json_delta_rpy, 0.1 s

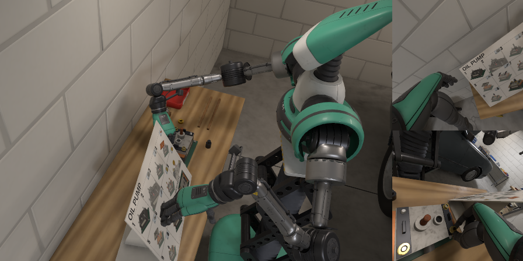R 491 -44 86, 0 0 -100, -57 82 0, 0, tips 11 38 123, 16 55 124, 7 44 67, -10 40 59, -21 40 53. L 374 465 342, 0 0 -100, -100 0 0, 96, tips 15 12 123, 21 -106 124, 4 -106 125, -13 -107 122, -28 -104 102. Base. Camera 390 1023 1132, 0 -74 -67, -99 -9 11

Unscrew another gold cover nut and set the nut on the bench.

{"right": {"rotation": {"roll": 0.0, "pitch": 0.1, "yaw": 1.1}, "thumb": {"thumb_x": -2.1, "thumb_y": -6.0, "thumb_z": 1.5}, "index": {"index_x": -1.0, "index_y": 5.3, "index_z": 1.5}, "middle": {"middle_x": 0.1, "middle_y": 0.1, "middle_z": 1.0}, "ring": {"ring_x": 0.1, "ring_y": -0.1, "ring_z": 1.2}}}
